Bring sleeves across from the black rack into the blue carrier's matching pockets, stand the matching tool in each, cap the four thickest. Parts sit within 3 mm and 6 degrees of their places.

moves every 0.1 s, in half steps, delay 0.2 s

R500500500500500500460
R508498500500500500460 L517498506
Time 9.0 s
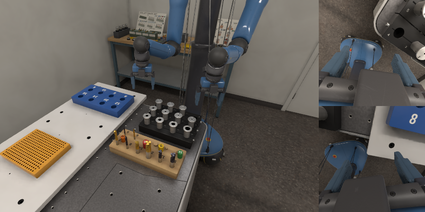C537 R479618451500600500400500503094e522584515 L559618415500600500400500504094e606570479

R518492499497500500460 L545494516496500501500
R530488500493502501500 L573492528492500500500
R544484500490502501500 L592492534489500500500
R551482499487502501467 L599492536487500501500
R552482498484504501500 L601490535486500500500
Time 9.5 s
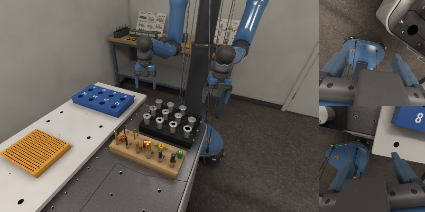C537 R484617451500600497400500504076e523584517 L570617419500600496400500504094e612575485

R551482496482504501500 L599490533485500498500
R551482496482504501500 L598492535483498499500
R551484496482504501500 L596492533483498499500
R551482496482504501500 L599490533483500499500
R551482496482504501500 L601490535483500499500
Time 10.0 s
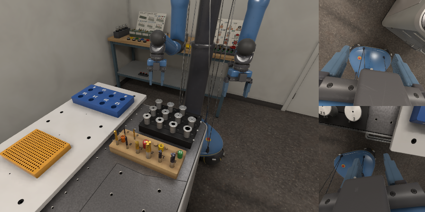C537 R499612450498598481400499508050e529584528 L598615428499598481400499503094e628583506

R552482498482502501500 L599490533486500500500
R550482497484502501500 L599490533486500500500
R544484497489502500500 L598490535486500500500
R535488497490502498500 L587492531490498498500
R526492498 L567494522493498498500
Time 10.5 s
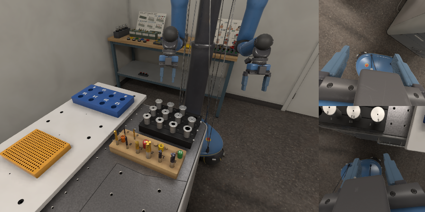C537 R513607449495594466401499511050e531582541 L625612438498594467400499504094e636583530

R516496499497500500500 L541498514
L517500503
L504500499
hold
R500498500
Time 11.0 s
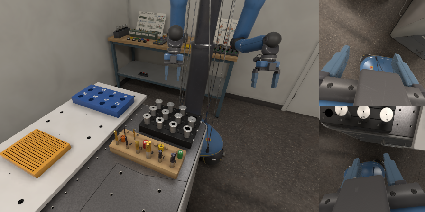C537 R518605449495593462401500512050e529581545 L638610442498593462400500503094e632581540

B502502497
B508507488
B517514475
B525520464
B531524455
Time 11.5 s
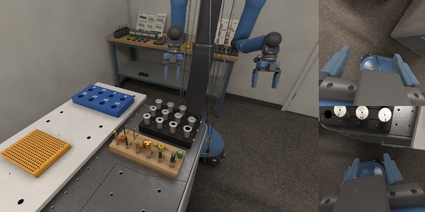C537 R517605449495592462401500514050e531581544 L637610439498593462400500506094e634581537

B536528448
B539530444
B539530442
B538529443
B536527448
